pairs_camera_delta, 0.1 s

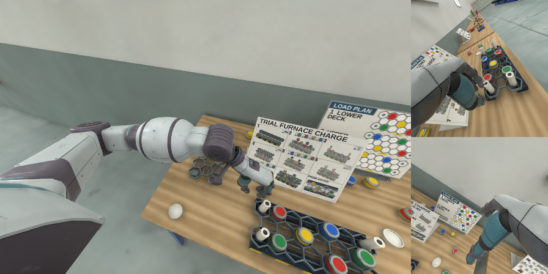R 769 -90 164, -1 69 72, 34 -68 65, 119, tips 21 -14 152, 30 130 154, 6 130 155. L 174 194 525, 12 72 69, -98 -3 20, 21, tips 21 -37 153, 33 -79 154, 9 -78 154. Base. Head 20 46. Camera 675, 0 -69 -72

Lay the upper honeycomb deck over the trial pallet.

R: position x=+0 y=+0 z=+0 rotation rx=+0.0 ry=+0.1 rz=-0.1 thumb thumb_x=+0 thumb_y=+0 thumb_z=+0 | L: position x=-15 y=-30 z=+33 rotation rx=+0.2 ry=-5.2 rz=-9.0 grip=-12 thumb thumb_x=+2 thumb_y=-11 thumb_z=-3 index index_x=-1 index_y=+5 index_z=-2 middle middle_x=+0 middle_y=+5 middle_z=-2 | base forward=+0 left=+0 turn_left=+0.0
